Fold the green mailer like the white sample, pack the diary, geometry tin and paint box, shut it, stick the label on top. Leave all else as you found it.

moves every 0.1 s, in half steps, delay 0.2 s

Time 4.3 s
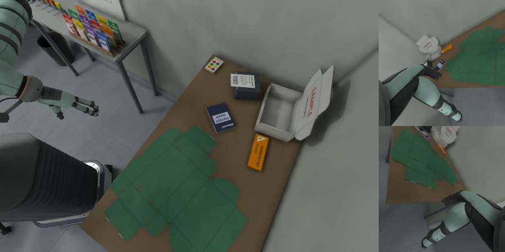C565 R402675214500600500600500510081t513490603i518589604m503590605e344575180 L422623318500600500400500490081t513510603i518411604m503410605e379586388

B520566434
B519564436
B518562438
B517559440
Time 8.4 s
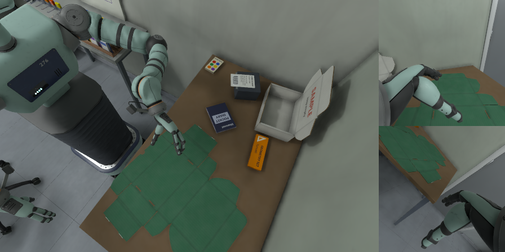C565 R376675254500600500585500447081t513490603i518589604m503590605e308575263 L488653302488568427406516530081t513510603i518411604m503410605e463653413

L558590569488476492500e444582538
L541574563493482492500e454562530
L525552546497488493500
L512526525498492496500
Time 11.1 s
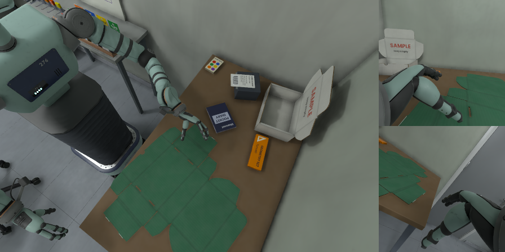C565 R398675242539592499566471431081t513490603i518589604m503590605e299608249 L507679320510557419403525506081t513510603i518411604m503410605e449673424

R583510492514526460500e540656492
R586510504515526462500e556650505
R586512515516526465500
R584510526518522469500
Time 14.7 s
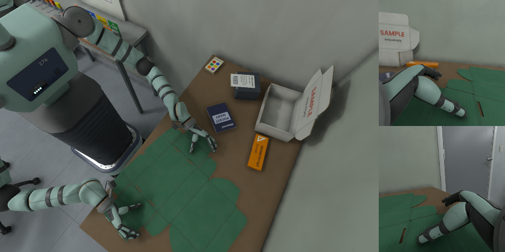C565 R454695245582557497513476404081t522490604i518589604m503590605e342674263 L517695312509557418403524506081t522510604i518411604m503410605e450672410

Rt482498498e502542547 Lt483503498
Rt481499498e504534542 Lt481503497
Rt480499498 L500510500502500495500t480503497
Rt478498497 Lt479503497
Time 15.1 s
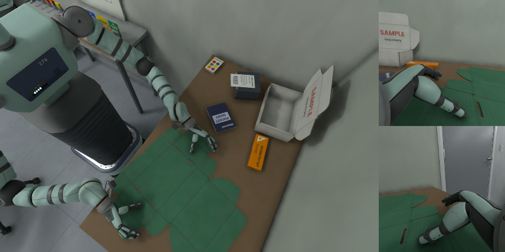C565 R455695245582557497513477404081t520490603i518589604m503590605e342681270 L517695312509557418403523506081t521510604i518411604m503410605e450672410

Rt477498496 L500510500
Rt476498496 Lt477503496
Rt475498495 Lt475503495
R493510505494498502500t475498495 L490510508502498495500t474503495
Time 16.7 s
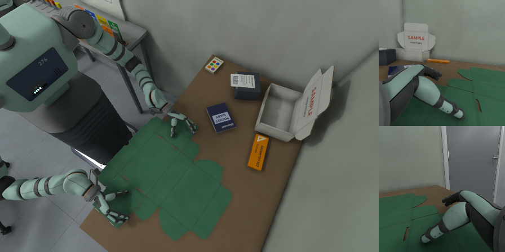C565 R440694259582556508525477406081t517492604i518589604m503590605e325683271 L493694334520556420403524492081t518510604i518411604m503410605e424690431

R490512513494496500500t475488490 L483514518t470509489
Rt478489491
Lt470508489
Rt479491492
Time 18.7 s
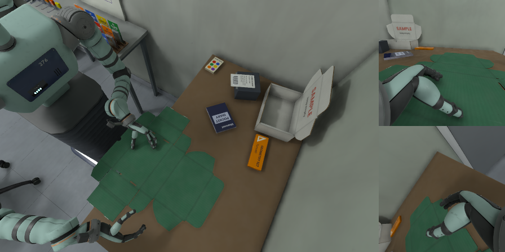C565 R462676243581507559539568438066t513501605i518580606m503580605e349659253 L452696317506566425400509500080t518507604i518415606m506413605e413696419

R523544499506500500500 Lt492500500
R508522503503500501500 Lt491500500m497501501
Lt490500499m496501501
L500508500503500501500t489500499
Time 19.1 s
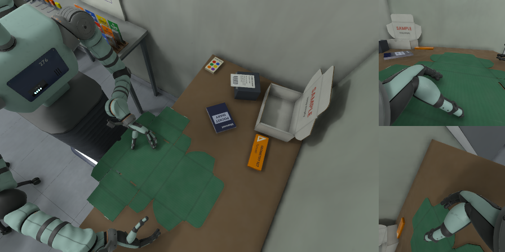C565 R470684240580500560541574446070t513498605i518580605m503581605e358662259 L452696317506566425400509500080t518507605i518415606m506414605e413696419

Lt488500499m496502501
Lt487501499m495503501
hold
R501498502 Lt486501498m495503501
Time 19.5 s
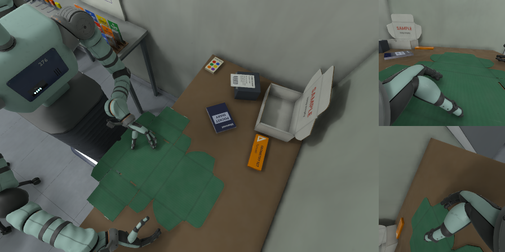C565 R470684240580500560541574447070t513498605i518580605m503581605e359662259 L452696317506567426400509500080t517506605i518415605m506413605e412696418

R503498503 Lt486501498m494503501
Lt485501498m494504501
hold
Lt485501498
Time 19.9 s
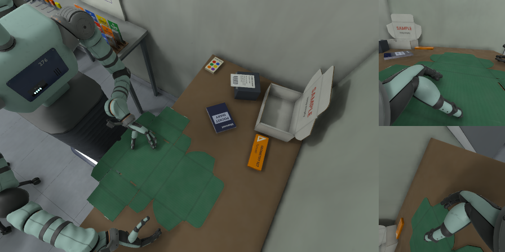C565 R470684240580500560541574447070t513498605i518580605m503581605e359662259 L452696317506566426400509500080t516507604i518415605m504413605e412696418

Lt484501498
L502512504500500500500
L502510504494500490500m494505501
L500508504490500480500
L498508505486500476500m496504500
R502498506 L496508506486500476500t483499498
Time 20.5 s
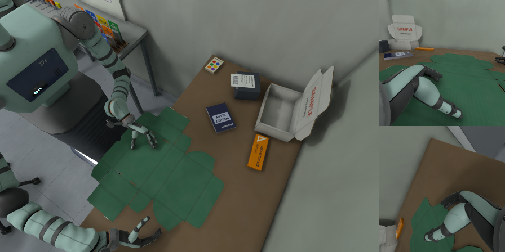C565 R470685240580500560541574447070t513498605i518580605m503581605e359662259 L452695317510563423401514499080t515508604i518415605m502415606e412696420

R513498521 L497508503493500483500
R525496540 Lt483499497m498502500e507498508
R533498549500498500500
R532498545 L505510502504500498500t483500497m499503500
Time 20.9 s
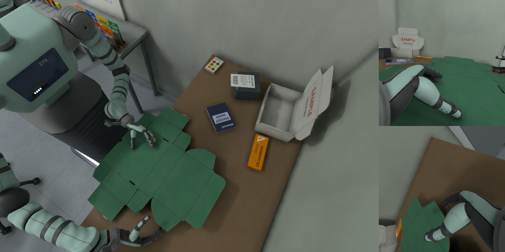C565 R472685243580500560541574447070t513498605i518580605m503581605e360662260 L451694317517554418404526497080t514507604i518415605m500415605e411696424

R518498529 L507512501510500509500
L506516500516500519500t482499497m500503500
L506518500521500524500
R499494503497498499500 L506518500521502524500t481498497m500503501
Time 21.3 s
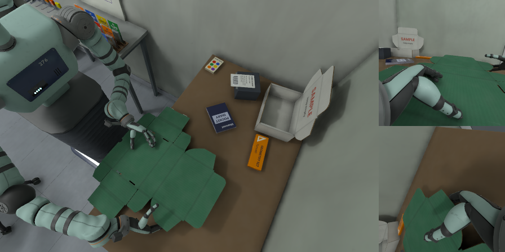C565 R477684250579500561541574447070t513498605i518581605m503581605e363663261 L451695317514558420402521498080t515508604i518415605m501415605e412696421

R493474505490496491500 L504518500513502516500
R483450511482494482500 L503516501
R470434521473490472500i501499501 Lt480497496
R457428528466486464500
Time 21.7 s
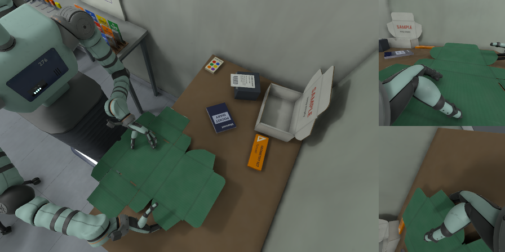C565 R476681251578499563545569444070t513498605i517581605m503581605e360663260 L452696317505567426400506499080t514507604i518415605m506414604e411696417

R445430535462484459500 Lt482496497m496504502
R438436543459484463500i501497501 Lt484495498
R429446548456486471500 Lt487494498m495505502
R421454554453484476500i500496501 Lt488494499
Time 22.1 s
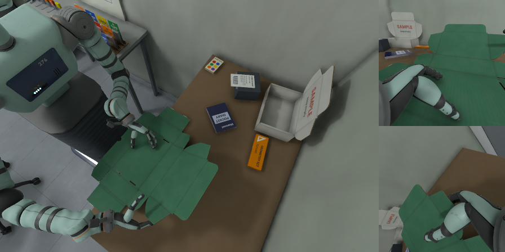C565 R465666258571497570566538435071t513498605i518583605m503581605e346668258 L452695317506567426400507499080t511507604i518415605m507413604e411696417

R416466558452482477500 Lt489493499m494505502
R414482559453482480500i500497500 Lt491494500
R412494560464484491500 Lt492494500m493506502
R414504559475488502500 Lt493494500
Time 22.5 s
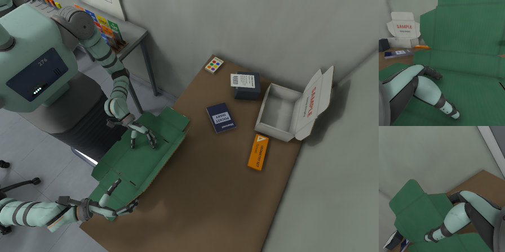C565 R447658269563512576577501436070t513498605i518580606m503581605e328670258 L452695317505567426400507499080t512507604i518415605m507413605e411696417

R416520558480488508500e421490507 Lt494495500
R417532556482488509500e423492512 Lt495495500m492506501
R422546551482490509500i500501500m500498500
R432552545484490509500 Lt496495500
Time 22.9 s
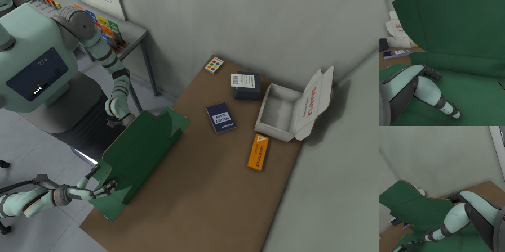C565 R427661282556529577582489444070t513498605i518579606m504582605e310668260 L452696317504567426400507500080t513507604i518415605m506414606e412696417

R461532527490492506500m500497500 Lt495495500m492507501
R494506507494498502500 L504516498503498501500m491507501
R529482486484504493500m500496500 Lm491508500
R555464471469510487500 Lt495497500m491508500
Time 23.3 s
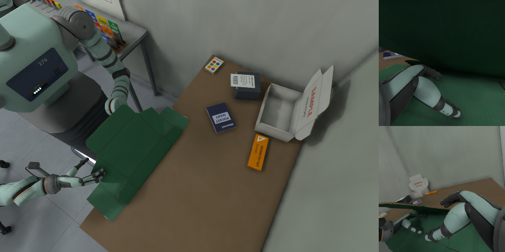C565 R415670290551539577585488449070t513498605i518580606m504582605e301667262 L451696317505567426400508501079t514505604i518415605m505413606e412696417

R567462464463512485500
R570468461464512487500 Lt496497500
R570476454465512488500 Lm491508501
R564482446467510492500m499500501e561502490
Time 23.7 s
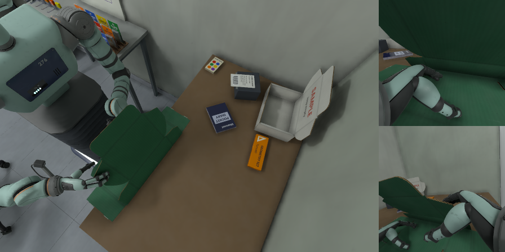C565 R427664283560550563580469449069t513498605i518580606m504579605e314671260 L452696317505567426400508501079t515506603i518415605m504414605e412696417

R546490434479506496500m500501500
R529498423493502499500i500501500m500502500 Lt495497500m491509501
R520502416
R514500419
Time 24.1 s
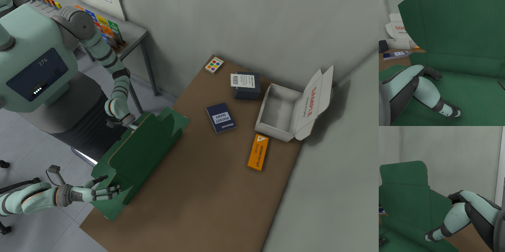C565 R438662269565557550576455452069t513498605i518580606m503579605e322666255 L452696317505567426400509501078t515505603i518415605m504414605e412696417

R509498449
R504498483500502500500
Ri500499500
R501498502
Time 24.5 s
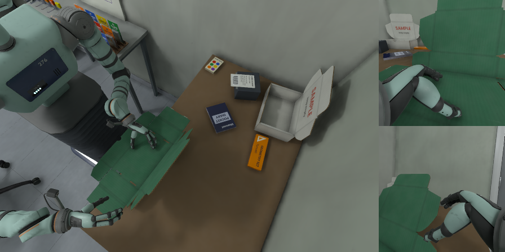C565 R441662255565557550575455452070t513498605i518581606m503581605e323658250 L452695317505567426400509501078t515505603i518415605m504414605e412696418

Lm491510501
R498500505496498500500t500502500i500498500m500497500 L503512501504500505500t495496500
R474502526481488497500t500508500i500493500m500492500e476504505 L502488499507506506500t495498500i500498499m490507501e518494491
R450506546465476493500t500511500i500489500m500488500 L500464496511514506500
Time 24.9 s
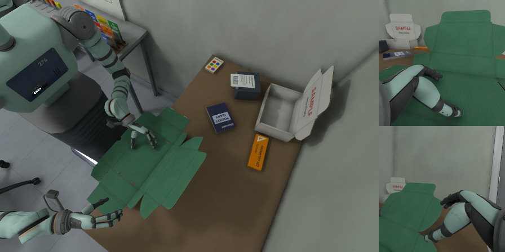C565 R441662255566557549575455452070t513498605i518580606m503581605e322658250 L452695317505567426400509501078t515505603i518415605m504414605e412696417

R442510558454474488500t500511500i500489500m500488500 L497456493516526507500t500503501m493505501
R443514562453476485500t500510500i500489500m500488500 L494462490519534505500t502505501i500497499m503496500
R450522563452480483500t500510500i500489500m500488500 L494470490521538504500t502505500m507493499
R460528562452482478500t500510500i500488500m500488500 L495474489524538505500m507493499
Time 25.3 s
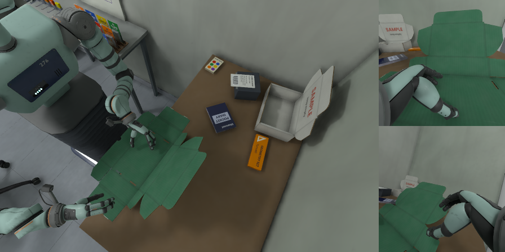C565 R431665264563566542577440478046t513509605i518568606m503568605e312661254 L451689315493574434401505516074t510505604i517416606m493420606e421693413

R465532562452484478500t500510500i500488500m500489500 L499476487524538505500m505496499e561464471
R465534562452486478500t500510500i500493500m500495500 L499480487521538504500t501501500m504498500e562460472
R465534562452486477500t500503499i500496499m500498499 L502484488521538504500e555460475
R465534562452486477500t501513496i499490497m500494498 L505488491520538501500e547460477
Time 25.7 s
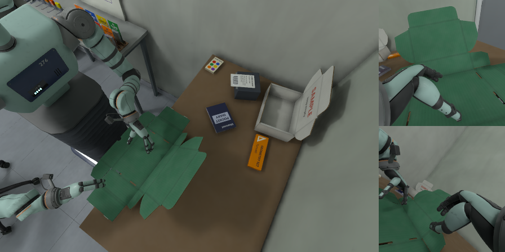C565 R422671277569568525568427512021t513521605i518554606m503554606e304670263 L450685312473584453410497544081t512509604i518414605m502412605e433685406

R464534560453486476500t500503500i500499500m500499500 L507494495514540492500e536468487
R466534559452486478500t500508498i500495498m500498499 L509500496508538482500
R466534559452486478500t499496501i500504501m500502501 L514506497504538479500
R466536559452486477500t499498501i500503501 L519510499504538479500
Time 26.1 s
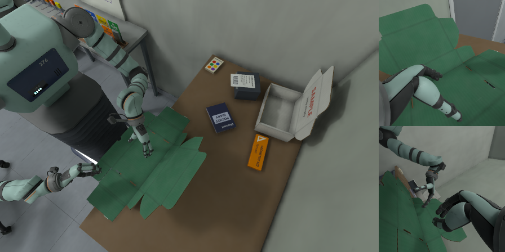C565 R414679289579561509551427545008t513529603i517549605m503550605e296680279 L451683311466590474427492568081t513509604i518414605m504412605e442678403

R466536559452486477500 L522514502504538479500
R467536557452486478500t500499501 L522516502504538477500
R471538555452486478500 L522516502504538477500
R479542554452486478500 L520518502504536479500
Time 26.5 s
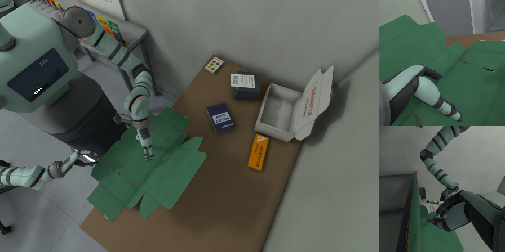C565 R407687302588547497533442574011t512527604i518551605m503552605e290685296 L456686311476596486450500586081t513509604i518414605m504412605e446675404

R497554555458488481500 L516524502502526484500
R516566556463488483500 L510530503501516491500
R531572554465490484500 L503528503500508496500
R543568543469492487500 L498520501
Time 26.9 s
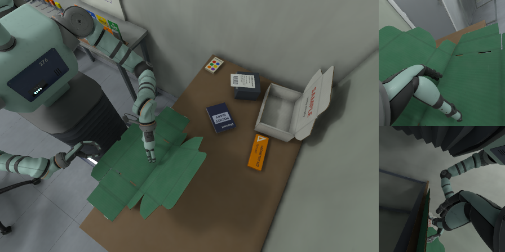C565 R405698314595530493518466592012t512527605i518551605m503552605e290689310 L460692311487599493471503596081t513509604i518414605m504412605e447674405

R561536507480494493500 L498516501
R567504475 L498516501
R545492473498500501500 L498514501
hold
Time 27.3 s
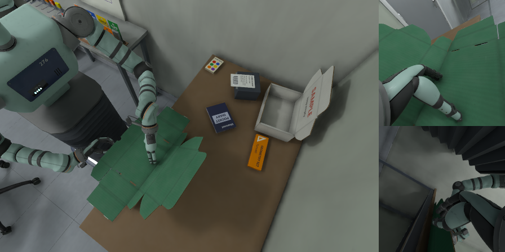C565 R417709319598520493510483598012t513527605i518551605m503552605e304694310 L460696311488599492473504596081t513510604i518414605m504411605e446675405

Lm499500501
Lt500498501
R500498500
hold
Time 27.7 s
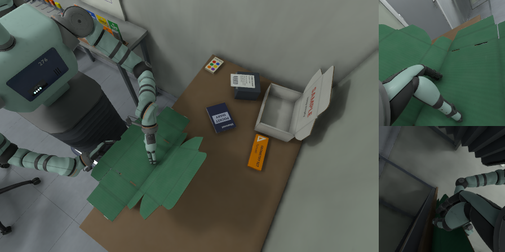C565 R420708316598521493511483598012t513527605i518551605m503552605e305695309 L460696311489599492473505596081t513510603i518414605m504412605e446675405

hold
R499498498
hold
Lt500497501
hold
Lm499501502
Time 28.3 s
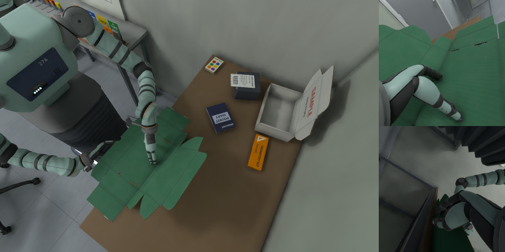C565 R420708316598521493511483598012t513527605i518551605m503552605e305695309 L460696311488599492473505596081t513510603i518414605m504411605e446675405

R499486503
R493462505500500504500e493498492
R493444505501502508500
R500438500502502510500 Lm498501501
R509438494501502513500 Lt500497501
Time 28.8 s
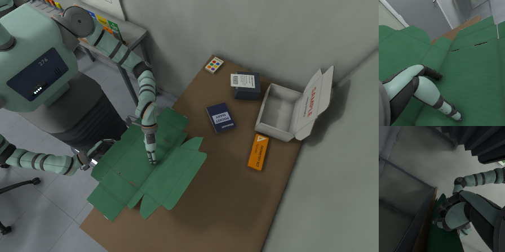C565 R419702317597524492512483598012t513527605i518551605m504551605e304694307 L460696311489599492473505596081t513510604i518414605m504411606e446675405

R517442489502504514500e529502471
R527444482503506518500e548504470 Lt500496501
R537450479503504523500m499501500e565504458
R543464474504504526500
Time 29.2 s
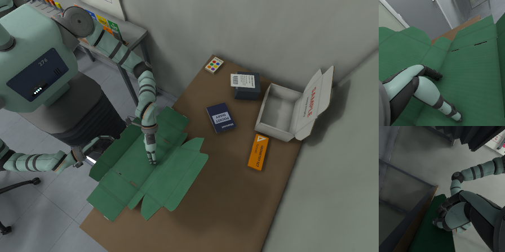C565 R423690314593536490517484597011t513527605i518551605m504551605e310694300 L460696311488599493474504596081t513510604i518414605m503411606e446675405

R550476469505506528500 Lm501503500
R552490468504504531500t495499500
R553504470504504531500t494497500 Lm502504500
R541508474503504523500t493496500e559486470 Lm502505501
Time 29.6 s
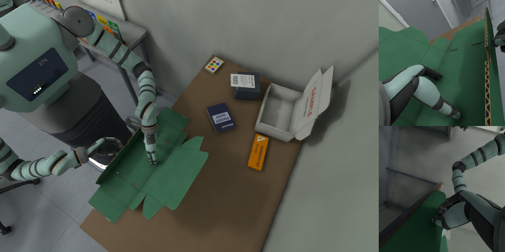C565 R432685308583555488523485596009t517530604i518551605m503552605e327693287 L460696311488599493473504596081t513508604i518414605m502410605e446675405

R521506487501502513500t494495501e529494491
R497500503499500498500t494493501 Lt498498501m502505502
R474494517498496484500 Lm502506502
R462494524497496477500t497493501
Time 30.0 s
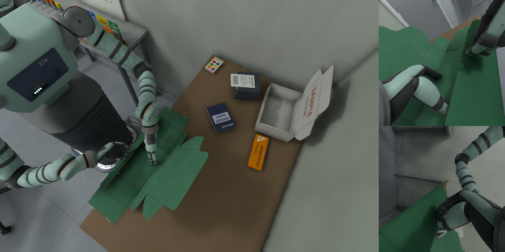C565 R436686305577562488526487596009t511530604i518551605m503552605e333691284 L461696311488599493473504596081t514508604i518414605m503410605e446675405

R459498527496496476500t500494501 Lt497499500m502507502
R455502532496496474500e432514550 Lt497500500
R447500535498496473500t502497501e425510554
R457496528499496481500t502499501e440502539 Lm501506501
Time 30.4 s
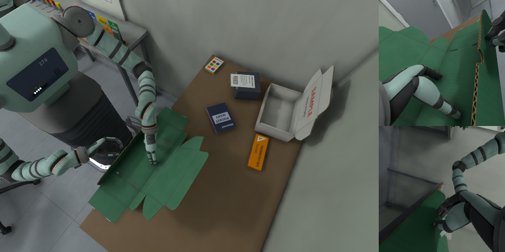C565 R427685311588547488521485597015t509524604i518551605m503552605e320694293 L460696311488599492473504596081t513508604i518414605m504411605e446675405

R480496515499498492500t503502500e474498517 Lm501506501
Rt502504500
Lt497501499
L500514504m500505501
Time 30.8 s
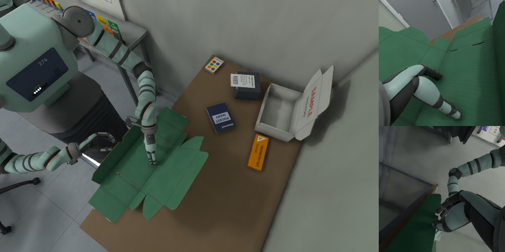C565 R422684315592538489518484597014t512525605i518551605m503552605e312694298 L460696311488599492473504596081t513508604i518414605m505413605e446675405

hold
Lt497500500m499504502
R502498504
Lm499503502
hold
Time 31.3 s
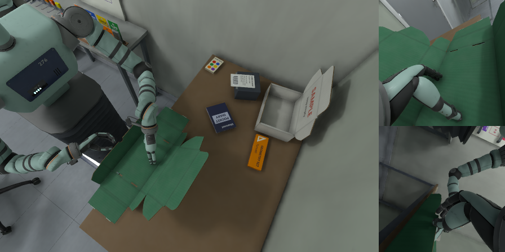C565 R422684315592538489518484597012t512527605i518551605m503552605e312694298 L460696311488599492473504596081t513509604i518414605m505413605e446675405

Lm498503501
Lm498502501
R496498500t500498500i500503500m500502500 Lt498501499
R471488492502500510500t500492500i500508500m500508500
R449478482505500522500t500487500i500513500m500513500 Lm498501501
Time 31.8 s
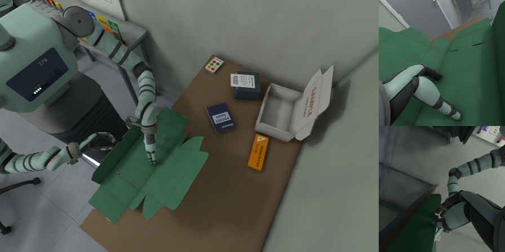C565 R421684315592539489518484597013t512527605i518552605m503552605e311694298 L460696311488599492473505596081t512509604i518414605m504413606e446675405

R450486467508502536500t500483500i500516500m500515500
R462496455510502546500t500483500i500517500m500517500
R471500449512502551500e515452399
R473502449511502554500e518442402 Lm498501500
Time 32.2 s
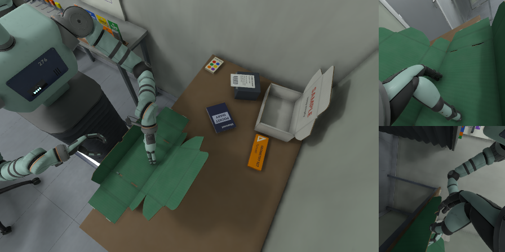C565 R411683308579560491523484596047t512510605i518569606m503569605e308688284 L460696311489599492473505596081t512509603i518414605m504413606e446675405

R473504449511502554500 Lt499500499m498500500
R472502447511502554500 Lt499499499
R471502449511502554500 Lt499498500
R473504450510502552500 Lt499496500m498499501
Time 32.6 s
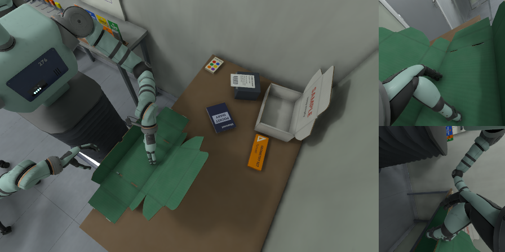C565 R403684297548587497531486594059t512504605i518575605m503576605e311673263 L460696311489599492474505596081t512510602i518414605m504413605e446675405

R475506450510502552500 Lt500495501
R482510451511502549500e529446460 Lt497494501
R506526452508502536500e537480480 Lt499495501
R528540456504500520500e542506496
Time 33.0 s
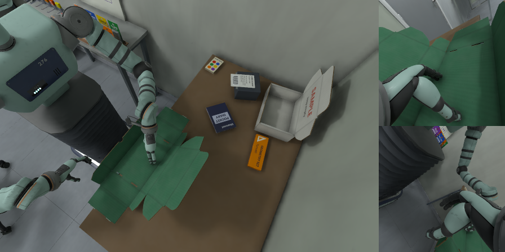C565 R396687286511599505537491593060t512503605i518575605m503576605e315657251 L460696311488599492474504596081t512509602i518414605m504412605e446675405

R522528476
R509508494 Lm497500501
hold
hold
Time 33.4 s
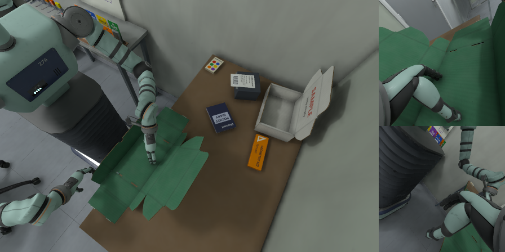C565 R400693280502600507537492592060t512503605i518575605m503576605e321658251 L460696311488599493474504596081t512509602i518414605m504412605e446675405

Lt500496501
hold
R504498500
hold
hold
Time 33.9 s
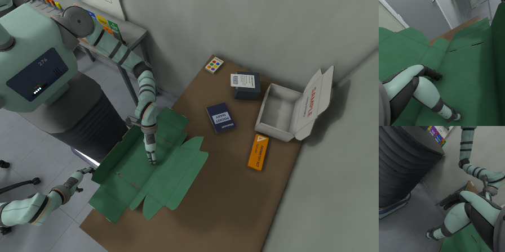C565 R400692280503600507537493592060t512503605i518575605m503576605e321658251 L460696311488599492474504596081t512509603i518414605m504412605e446675405

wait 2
Lt501496501
hold
R514500492500502500500
R543504474500506500500
R566506466500514500500
R574508476498524501500
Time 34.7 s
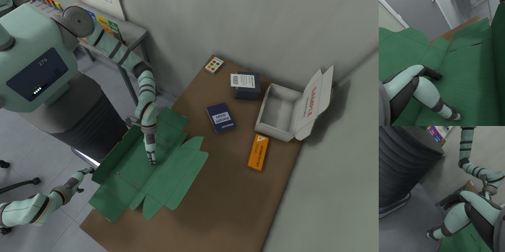C565 R402693278503600507539492592060t512503605i518575605m503576605e325659250 L460696311489599493474504596081t512509603i518414605m504412605e446675405

R578506494498528501500 Lm497499501
R576502517500524500500
R567498537499516498500
R554496558499510498500
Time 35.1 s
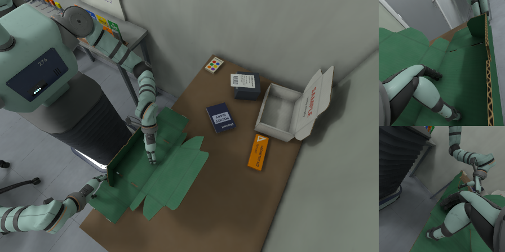C565 R418694274503600507553493584059t512503605i518575605m504575605e337661252 L460696311489599493474504596081t512508603i518414605m502411605e446675405

R529496570e532520519 Lm499500500
R499498576 Lt501497500
R484498563500500500500 Lm499500500
R489498531 Lt501497500m500500501
